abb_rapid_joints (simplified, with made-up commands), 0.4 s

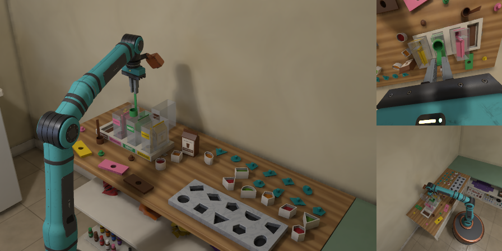R joints -36 4 74 0 102 15, 565 364 310, 0 0 -100, -35 94 0, 13. Base. Camera -104 -1220 1103, 45 74 -50, 86 -51 2
MoveAbsJ [-35.8,4.5,73.7,0.2,101.8,15.1], v10, fine, tool0;
g_MoveTo 13.2;
Set_base [0.0,0.0,0.0];

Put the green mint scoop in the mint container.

MoveAbsJ [-35.8,4.2,74.7,0.2,100.7,15.3], v20, fine, tool0;
g_MoveTo 9.5;
Set_base [0.1,0.0,0.0];
